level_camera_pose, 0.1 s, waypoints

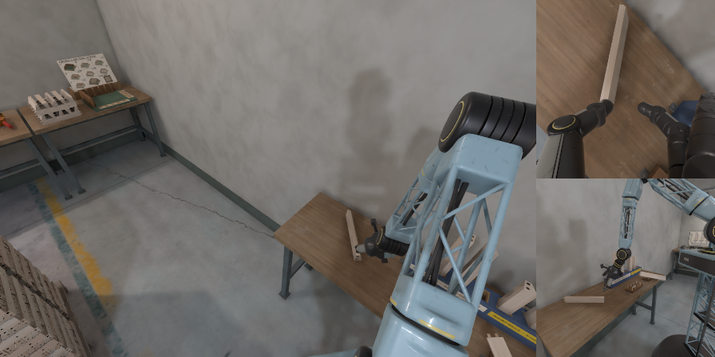R 448 908 622, 14 86 48, 99 -17 1, 40, tips 0 -33 176, 30 121 160, 0 31 178, -30 125 157. Base. Camera 1021, 0 64 77, 100 0 0
R612727405514586548599483501040t500500500i500500500m500500500r500500500 B500500500

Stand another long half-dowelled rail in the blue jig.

R611728405515584553598482500042t500498500i500503497m500502500
